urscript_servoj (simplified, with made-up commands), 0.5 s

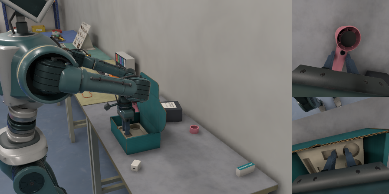R joints 73 8 -104 79 -104 72 -94, 431 15 34, 0 -1 -100, 16 99 -1, 28. L joints 70 25 -93 51 72 -64 -81, 616 254 31, 17 11 -98, 91 -39 12, 33. Torso joints 465. Base. Camera -158 -1112 706, 49 79 -36, 85 -53 -1
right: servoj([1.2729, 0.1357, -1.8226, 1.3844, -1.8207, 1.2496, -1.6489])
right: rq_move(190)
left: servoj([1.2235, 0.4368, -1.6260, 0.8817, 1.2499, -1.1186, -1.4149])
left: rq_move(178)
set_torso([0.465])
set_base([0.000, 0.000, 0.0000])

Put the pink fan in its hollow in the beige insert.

right: servoj([1.3490, 0.1986, -1.7861, 1.5105, -1.7789, 1.3144, -1.6135])
left: servoj([1.2996, 0.6239, -1.6216, 1.3450, 1.2104, -1.2622, -1.1246])
left: rq_move(192)
